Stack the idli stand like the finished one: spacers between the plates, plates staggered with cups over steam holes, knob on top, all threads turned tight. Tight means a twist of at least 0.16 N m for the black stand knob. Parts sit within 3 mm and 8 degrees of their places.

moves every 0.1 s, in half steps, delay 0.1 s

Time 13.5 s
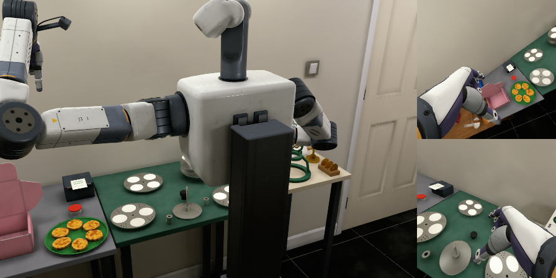C523 R494683618459590487455492589072t515488623i515606624m506544574r490540566l479539560e608642595 L378573528500600500541500409072t515512623i515394624m506456574r490460566l479461560e398576442

R522522487485510493500
R510508495493504496500
hold
hold
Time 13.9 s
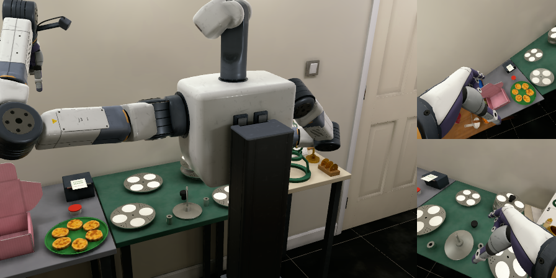C523 R497686616461590482459500591072t515488623i515606624m506544574r490540566l479539560e609641594 L377573528500600500541500409072t515512623i515394624m506456574r490460566l479461560e398576443

R500500500
Rt500501500i500499500
R500502500t500512501i500489501 L500510503
R500506500t500512501i500487501 L501528508
R500508500t500515501i500485501 L501546514
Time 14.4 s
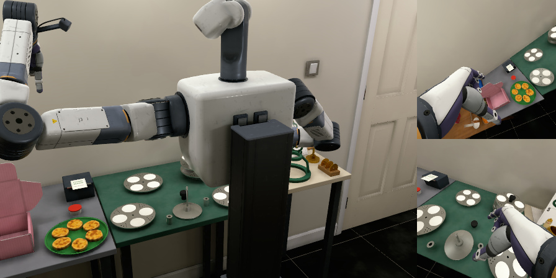C523 R497686616461591482458500591057t515497624i515595625m506544574r490540566l479539560e609642594 L378576529500600500541500409072t515512623i515394624m506456574r490460566l479461560e399576442

R500510500t500513500i500486500 L500560518501498498500
R500510500t500513500i500487500 L499576523503496497500
R500512500t500512500i500490500 L499590526503496497500
R500514500t500509500i500493500m500500499r500500499l500500499 L502598528503496497500
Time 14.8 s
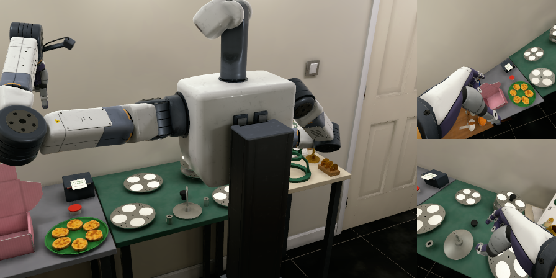C523 R497688616462591482458500591034t515513624i515579625m506544574r490540566l479539560e609642593 L378592534502600501543500410072t515512623i515394624m506456574r490460566l479461560e403577437

R500516500t500503500i500497500m500500501 L501598530503494497500
R500518500t500498500m500500501 L501598530503494497500
R500520500t501509499i501489499m500500499r500500499l500500499 L499598528504494495500
R498522499t500501500i500499500m500500499r500500501l501500500 L501598530504492495500
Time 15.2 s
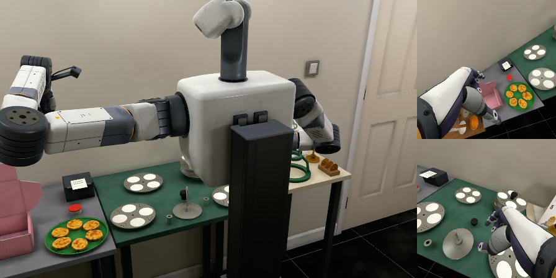C523 R497692616461591482458500591026t515517624i516574625m506544574r490540565l478539559e609644592 L378614540505600503547500412072t515512623i515394624m506456574r490460566l479461560e404576437

R500522500i499503500r500500501 L504598529504492495500
R500524500m500500501 L507596532504492495500
R500526500 L508596533504492495500e470516529
R500528500 L511596533504492495500
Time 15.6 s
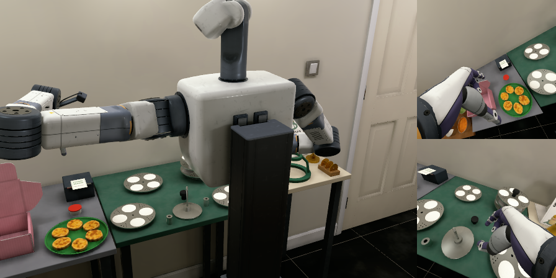C523 R497698616461591482458500591028t515517624i515576625m506543574r490540566l479539559e608645590 L379636547509599506552500415072t515512623i515394624m506456574r490460566l479461560e399577442

R499530502 L514596536504492495500
R499530502 L517594536504492495500
R500528500 L521592537504492495500
R501526498 L529590540504492495500
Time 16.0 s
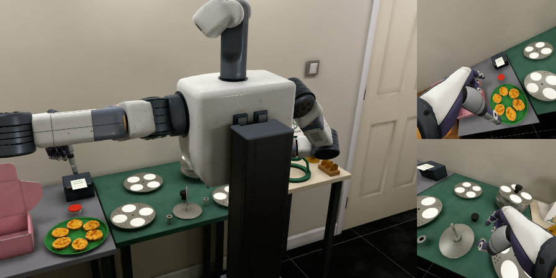C523 R496704616461591482458500591028t515517624i515577625m506544574r490540566l479539559e607647589 L383656555512599509557500418072t515512623i515394624m506456574r490460566l479461560e390582452

R502524501501502498500 L535584543504492495500
R502522501 L542578543504492495500
R500522500 L550576546504492495500
R500520500 L553574545505492497500
